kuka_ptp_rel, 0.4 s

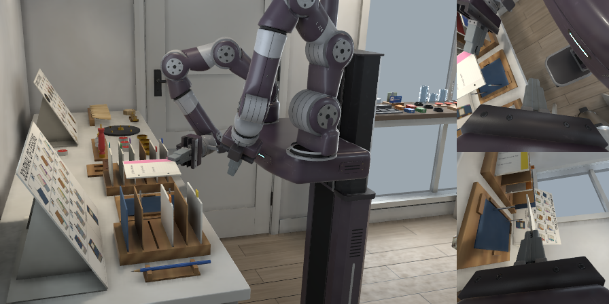R joints 16 46 46 121 -62 -104 57, 369 -76 987, 72 69 -5, -1 7 100, 3. L joints 8 -11 41 137 65 35 -19, 242 96 1006, 3 -52 -85, -77 54 -36, 0. Torso joints 752. Base. Camera 645 1284 1426, -30 -91 -28, -95 30 3

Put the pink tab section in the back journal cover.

R: PTP_REL {A1 -0.41, A2 4.16, A3 1.05, A4 -3.92, A5 0.02, A6 -0.82, A7 -0.71}
R: GRIP(0.0)
L: GRIP(0.3)
